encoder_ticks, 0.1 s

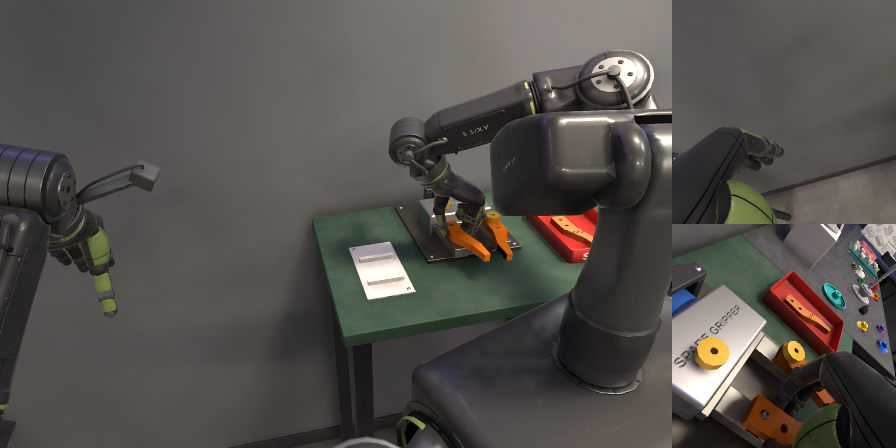R joints 134 21 -132 94 -62 104 -25, 442 -215 66, -3 2 -100, -27 -96 -1, 23, tips 15 27 124, 24 65 125, 7 64 126, -10 43 56, -22 42 51. L joints 102 71 -60 101 84 -98 28, 450 383 182, 0 0 -100, -100 0 0, 96, tips 15 12 123, 21 -106 124, 4 -106 125, -13 -107 122, -28 -104 102. Torso joints 274. Base. Camera -126 307 545, 77 -36 -52, -46 -89 -6
3568,2288,548,3115,1344,3233,1768,23,15,27,124,24,65,125,7,64,126,-10,43,56,-22,42,51,3209,2855,1371,3199,2998,932,2363,96,15,12,123,21,-106,124,4,-106,125,-13,-107,122,-28,-104,102,274,0,0,2048

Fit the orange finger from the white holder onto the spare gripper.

3560,2287,547,3117,1339,3226,1773,8,17,47,118,23,56,122,6,53,121,-10,42,56,-21,41,51,3209,2855,1371,3199,2998,932,2363,96,15,12,123,21,-106,124,4,-106,125,-13,-107,122,-28,-104,102,274,0,0,2048
